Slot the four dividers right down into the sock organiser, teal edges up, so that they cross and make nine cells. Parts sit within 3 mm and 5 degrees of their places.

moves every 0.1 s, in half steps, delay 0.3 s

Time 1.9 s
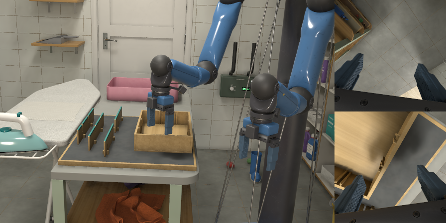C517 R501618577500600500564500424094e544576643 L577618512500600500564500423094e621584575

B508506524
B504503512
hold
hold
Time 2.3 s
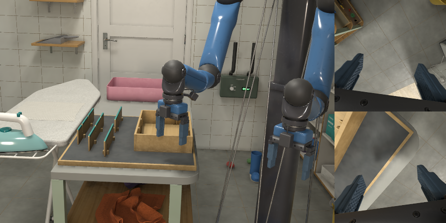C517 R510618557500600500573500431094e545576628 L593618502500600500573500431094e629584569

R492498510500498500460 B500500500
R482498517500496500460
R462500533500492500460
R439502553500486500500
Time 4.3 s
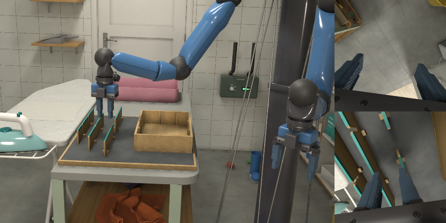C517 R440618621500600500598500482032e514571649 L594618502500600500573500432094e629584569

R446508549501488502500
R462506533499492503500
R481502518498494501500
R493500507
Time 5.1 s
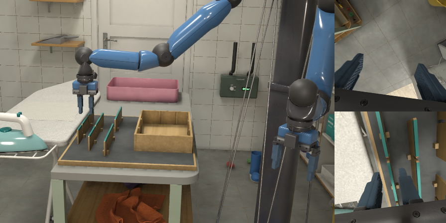C517 R422621637500600499600500497032e500560655 L594618502500600500573500432094e629584569

hold
hold
R502498499
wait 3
R501506497501500502500
R501514494
R501530494
R501544497
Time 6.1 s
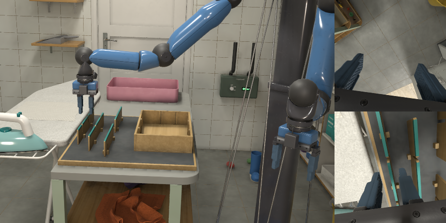C517 R422621637500600500600500497032e501561655 L593618502500600500573500432094e629584569

R500552500
R500550500
R500540500
R500530500500500500468
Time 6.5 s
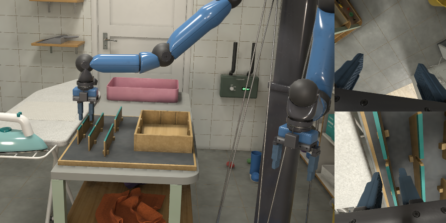C517 R423630636500600500600500497032e500559654 L594618502500600500573500432094e629584569

R500518500
R500506500
R500500500
hold
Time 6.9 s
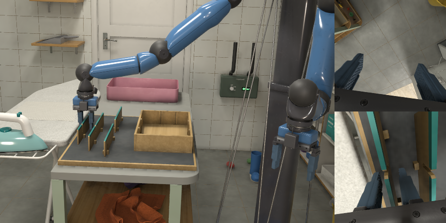C517 R422638636500600500600500497024e497557654 L593618502500600500573500432094e629584569

hold
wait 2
R500494500 L500494500
R500482500e500482500 L500482500e500482500
R501470502e499466498 L500468500e501468502
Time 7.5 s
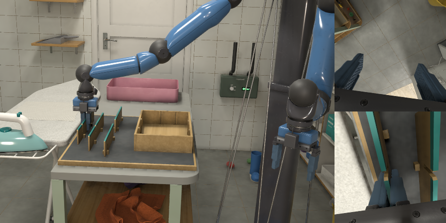C517 R422638636500600500600500497009e497557654 L594618502500600500573500432094e629584569

R501466502e499462498 L501466502e501464502
R501476502e500476500 L501478502e501476502
hold
hold
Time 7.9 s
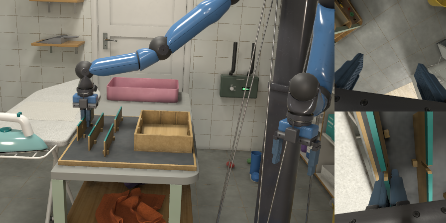C517 R422632636500600500600500497009e497551654 L593612502500600500573500432094e629578568

L500500500
hold
hold
R500488500
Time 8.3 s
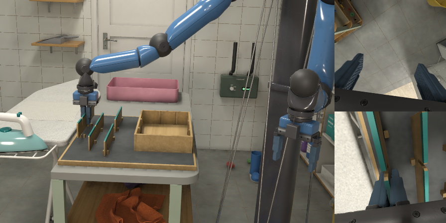C517 R422631636500600500600500497009e497550654 L593611502500600500573500432094e629577569

R500478500
R503462501
R503450501
R500452500
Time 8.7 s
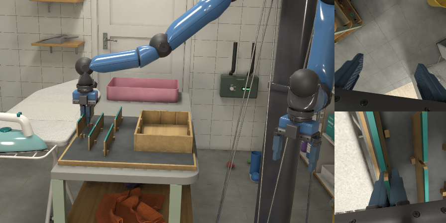C517 R422629636500600500600500497009e498551654 L593611502500600500573500432094e629577569

R500460500
R501474502
R501488502
R500496500
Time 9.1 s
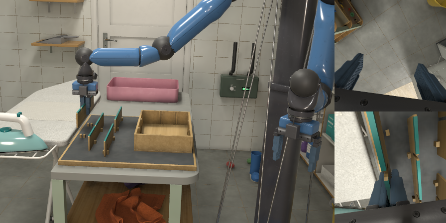C517 R422619636499600500600501497009e500554654 L593611502500600500573500432094e629577569

hold
hold
hold
R510496501
R523496499
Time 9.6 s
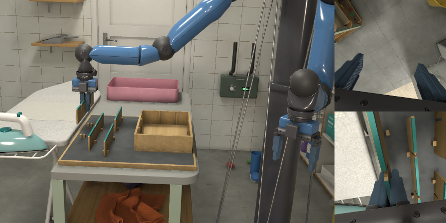C517 R422618636500600500600500497009e500554654 L593611502500600500573500432094e629577569

R552498494
R578498491
R599500489
R608500488
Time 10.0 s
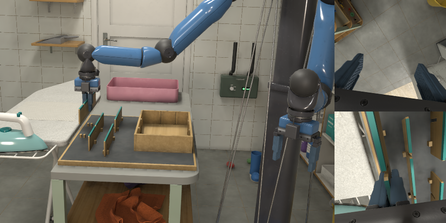C517 R428617636499600500600501497009e506559655 L593611502500600500573500432094e629577569

R610500488
R610500488
R610500488
R609500487
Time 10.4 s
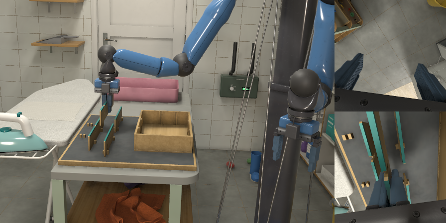C517 R451617633499600500600501497009e526573657 L594611502500600500573500432094e629577569

R609500487
R609500487499498498500
R600500488496498498500
R589500489494500499500
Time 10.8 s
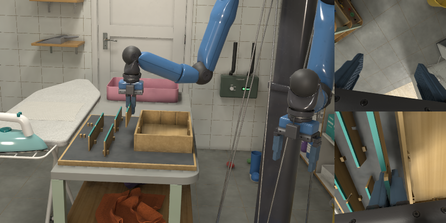C517 R475617630499600500600501497009e546580661 L593611502500600500573500432094e629577569

R568502490494500499500
R549502494
R527500497
R512500499499500498500
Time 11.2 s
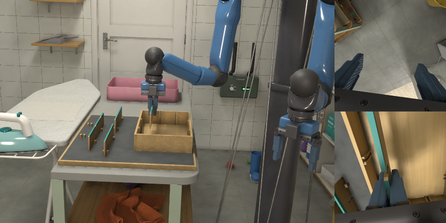C517 R494617627499600497600501497009e561583667 L594611502500600500573500432094e629577569

R504500499
hold
hold
hold
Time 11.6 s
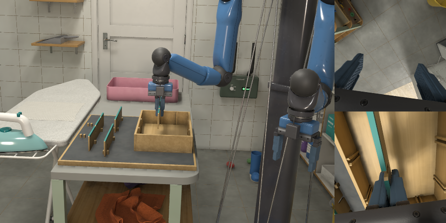C517 R498617626500600496600500497009e563583668 L593611502500600500573500432094e629577569

R500506500
R500514500499500503500
R502516499
R501514502
R501510504
R500508507
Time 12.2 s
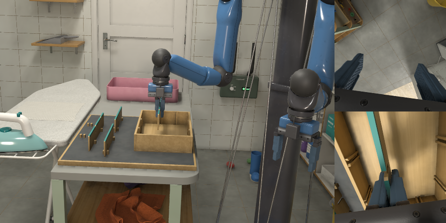C517 R498619626499600496600501497009e564583669 L593611502500600500573500432094e629577569

R501510504502500499500
R501512502504500499500
R500522500504500499500
R499530498504500499500
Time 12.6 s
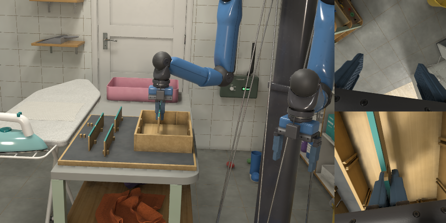C517 R498622627499600496600501497009e565583669 L594611502500600500573500432094e629577569

R501536497
R502540499
R500538500
R500530500
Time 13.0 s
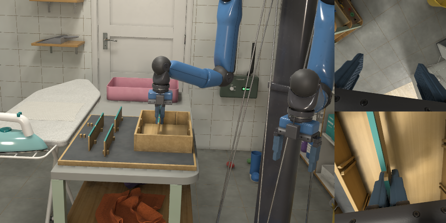C517 R498627627500600500600500497009e565583669 L593611502500600500573500432094e629577569

R500522500
R500514500
R500506500
hold
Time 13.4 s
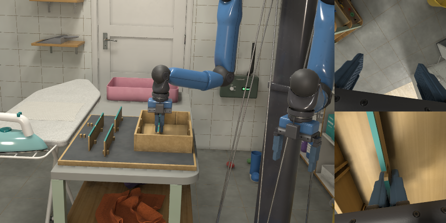C517 R498635627500600500600500497009e566583670 L593611502500600500573500432094e629577569

hold
R500502500500500500500
R500502500500500500513
hold
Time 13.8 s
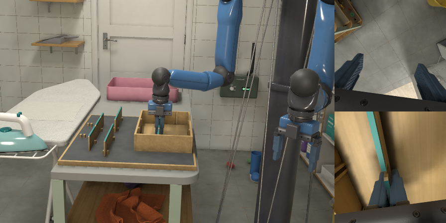C517 R498636627499600500600501497009e566583670 L594611502500600500573500432094e629577569

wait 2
R500498500500500500510
R500486500
R500472500
R500450500
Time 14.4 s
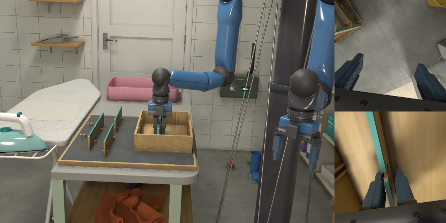C517 R498637627499600500600500497028e566583670 L593611502500600500573500432094e629577569

R500436500
R493442500
R479460497
R451478495
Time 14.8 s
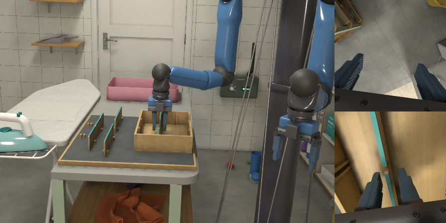C517 R498628627499600500600501497032e565583669 L594611502500600500573500432094e629577569

R423494494
R405498492
R396500488
R391500489
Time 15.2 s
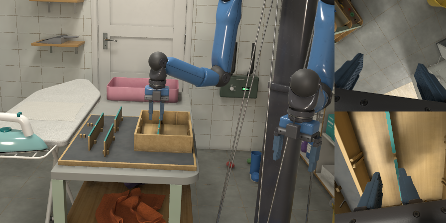C517 R490621626499600500600501497032e556582664 L594611502500600500573500432094e629577569

R392498490
R395498491
R397498490
R404498490
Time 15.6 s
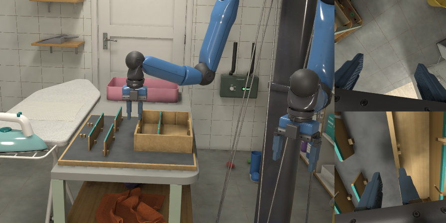C517 R467621624500600500600500497032e536577656 L593611502500600500573500432094e629577569

R415498492
R433500494
R453500495
R473498496
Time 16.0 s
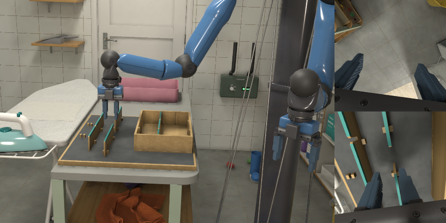C517 R443621622500600500600500497032e517567651 L593611502500600500573500432094e629577569

R487498499
R497498499500500500500
hold
hold
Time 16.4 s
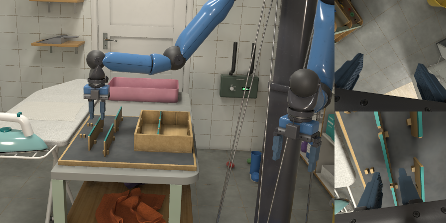C517 R436621621500600500600500497032e511562649 L593611502500600500573500432094e629577569

hold
R500506500
R502514499
R502530499
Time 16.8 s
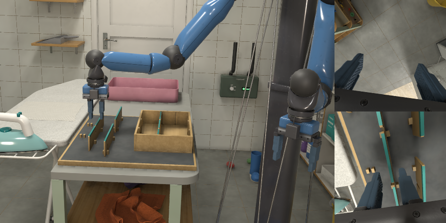C517 R436621621500600500600500497032e511562649 L593611502500600500573500432094e629577569

R500546500501500502500
R500554500
R500552500
R500542500
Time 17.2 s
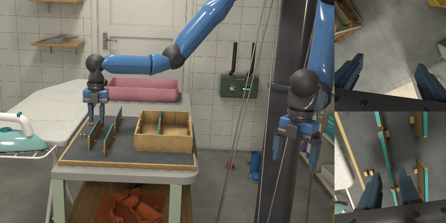C517 R436627621500600500600500497032e510561649 L594611502500600500573500432094e629577569

R500530500500500500468
R500516500
R500506500
hold
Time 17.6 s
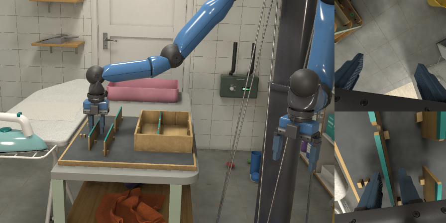C517 R436637621500600501600500497032e509560648 L593611502500600500573500432094e629577569

R501500502
hold
hold
hold
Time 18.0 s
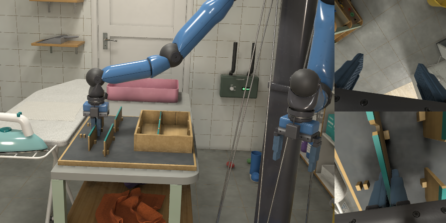C517 R436638621500600501600500497009e508559648 L593611502500600500573500432094e629577569

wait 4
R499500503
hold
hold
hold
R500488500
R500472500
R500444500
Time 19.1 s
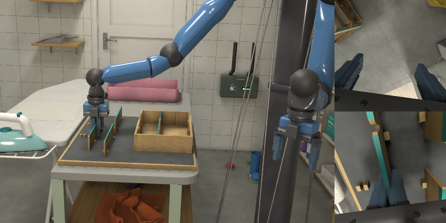C517 R436638621500600501600500497009e508559648 L594611502500600500573500432094e629577569

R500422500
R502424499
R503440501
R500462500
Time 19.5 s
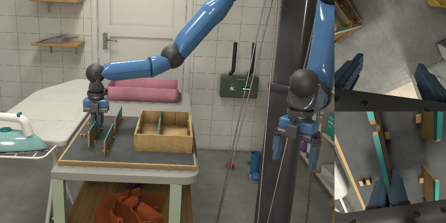C517 R435629621499600500600501497010e511562649 L593611502500600500573500432094e629577569

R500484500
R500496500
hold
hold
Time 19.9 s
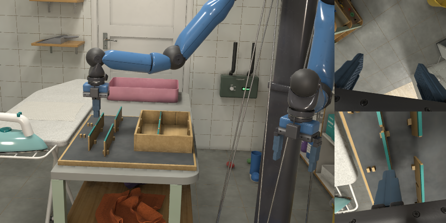C517 R436618621499600500600501497000e511562649 L594611502500600500573500432094e629577569

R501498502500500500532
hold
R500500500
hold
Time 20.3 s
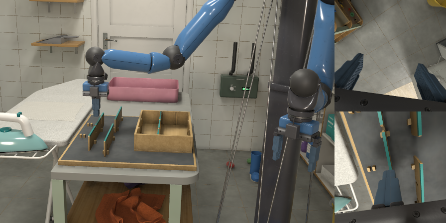C517 R436618621500600501600500497000e511562649 L593611502500600500573500432094e629577569

hold
hold
hold
R502504499
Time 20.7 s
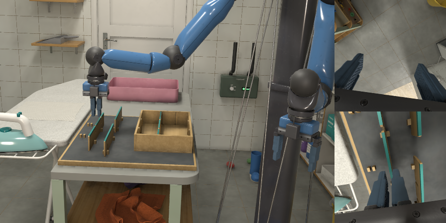C517 R436618621500600501600500497026e511562649 L593611502500600500573500432094e629577569

R502514499
R500532500
R500552500
R500562500
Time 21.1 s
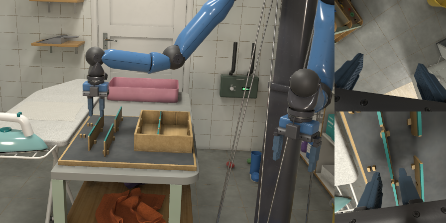C517 R436619621500600501600500497032e511562649 L594611502500600500573500432094e629577569

R500562500
R500550500
R500536500498502501468
R500522500
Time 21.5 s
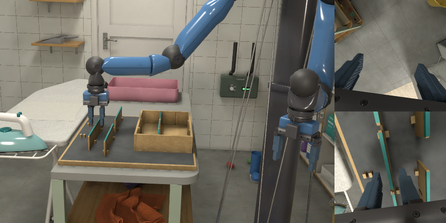C517 R436630621500600501600500497032e510561649 L593611502500600500573500432094e629577569

R500510500
R500504500
hold
hold
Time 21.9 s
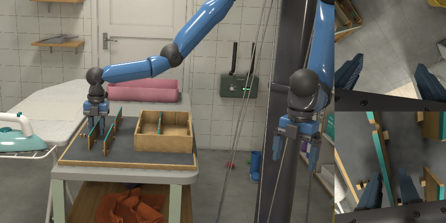C517 R436638621500600500600500497027e509560648 L593611502500600500573500432094e629577569

hold
hold
R501488502
R501472502
R500446500
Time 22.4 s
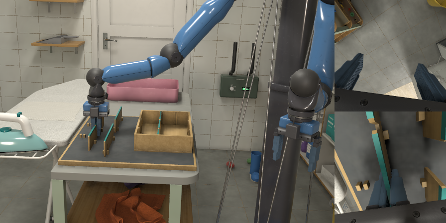C517 R436638621500600500600500497009e509560648 L594611502500600500573500432094e629577569

R500424500
R500426500
R502442499
R500462500
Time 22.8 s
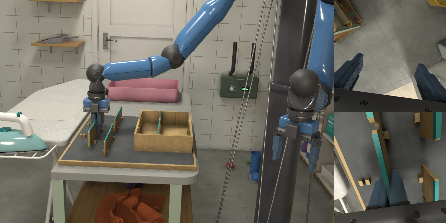C517 R436629621499600500600501497009e511562649 L593611502500600500573500432094e629577569

R500482500
hold
R500498500
hold
